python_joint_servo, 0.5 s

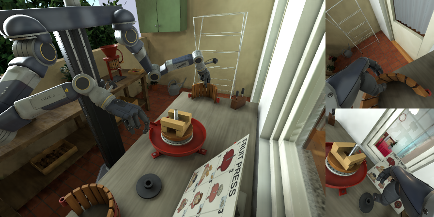R joints 57 55 -98 121 21 -62 38, 461 -86 207, 26 3 -96, 84 48 24, 37, tips 15 21 124, 24 73 125, 6 73 125, -10 40 66, -22 39 59. L joints 80 35 -43 78 0 -84 69, 364 628 98, 20 -9 -98, 23 -96 14, 28, tips 15 -25 124, 23 -68 125, 6 -69 125, -10 -40 66, -22 -39 59. Torso joints 660. Base. Camera 841 -332 563, -60 60 -53, 74 66 -8
right.servo_j([0.992, 0.966, -1.712, 2.111, 0.374, -1.082, 0.665])
right.gripper.move(0.037)
right.move_thumb(0.015, 0.021, 0.124)
right.move_index(0.024, 0.073, 0.125)
right.move_middle(0.006, 0.073, 0.125)
right.move_ring(-0.010, 0.040, 0.066)
right.move_little(-0.022, 0.039, 0.059)
left.servo_j([1.389, 0.608, -0.746, 1.359, 0.005, -1.461, 1.208])
left.gripper.move(0.028)
left.move_thumb(0.015, -0.025, 0.124)
left.move_index(0.023, -0.068, 0.125)
left.move_middle(0.006, -0.069, 0.125)
left.move_ring(-0.010, -0.040, 0.066)
left.move_little(-0.022, -0.039, 0.059)
torso.move(0.660)
base.move(0.000, 0.000, 0.000)

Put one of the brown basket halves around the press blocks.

right.move_little(-0.021, 0.039, 0.059)
left.servo_j([1.387, 0.606, -0.746, 1.355, 0.003, -1.455, 1.209])
left.gripper.move(0.018)
left.move_thumb(0.015, -0.031, 0.124)
left.move_index(0.023, -0.065, 0.125)
left.move_middle(0.006, -0.064, 0.125)
left.move_ring(-0.010, -0.040, 0.067)
left.move_little(-0.021, -0.038, 0.059)
